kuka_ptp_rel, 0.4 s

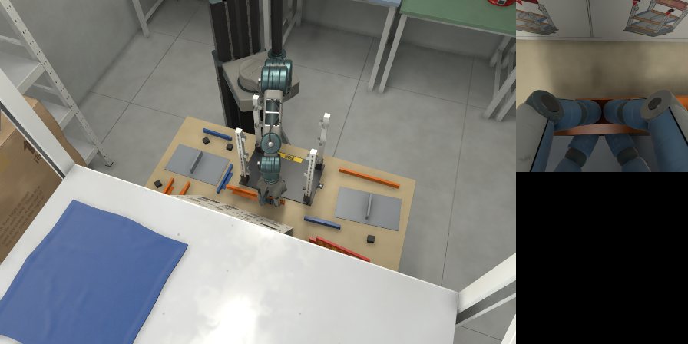R joints -19 45 44 90 0 47 151, 612 -141 53, 0 0 -100, -100 -5 0, 13, tips 0 -15 157, 15 0 157, 0 17 157, -18 0 156. Torso joints 589. Base. Camera 1327 -415 1481, -51 16 -85, 36 93 -4

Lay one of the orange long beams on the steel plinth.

PTP_REL {A1 0.44, A2 -0.27, A3 -11.88, A4 -0.50, A5 -0.05, A6 12.36, A7 -0.11}
GRIP(0.2)
